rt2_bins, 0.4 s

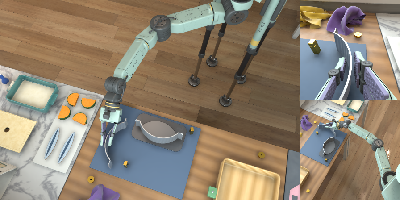R 1057 -92 802, 75 38 -54, 45 -89 0, 17. Camera 1237 299 1941, -35 -29 -89, -62 78 -1

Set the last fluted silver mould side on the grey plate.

0 128 128 136 128 128 128 255
